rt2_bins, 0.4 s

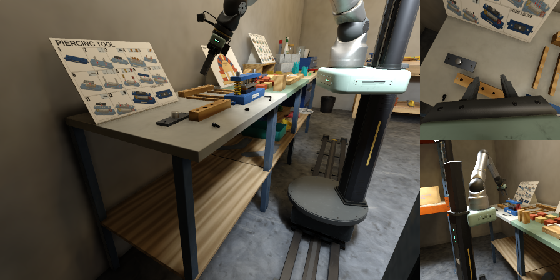R 634 344 972, 48 2 -88, 9 -100 3, 47. Base. Camera 467 1121 1020, 18 -91 -38, -98 -19 -3

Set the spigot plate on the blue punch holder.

0 169 198 110 132 127 179 147 128 128 128
